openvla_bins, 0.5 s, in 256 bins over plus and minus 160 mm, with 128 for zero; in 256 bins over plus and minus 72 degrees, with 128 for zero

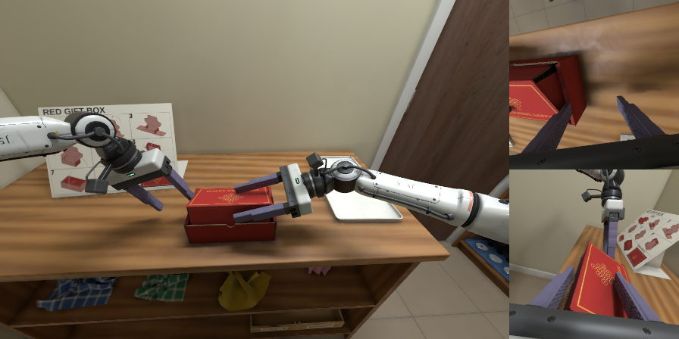R -38 83 477, -95 26 15, -6 -66 75, 80. L -226 89 531, 29 63 72, -95 29 13, 90. Base. Camera 450, 0 -82 -57

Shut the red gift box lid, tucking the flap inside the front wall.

128 137 131 110 129 127 167 128 128 128 128 128 128 179 128 128 128
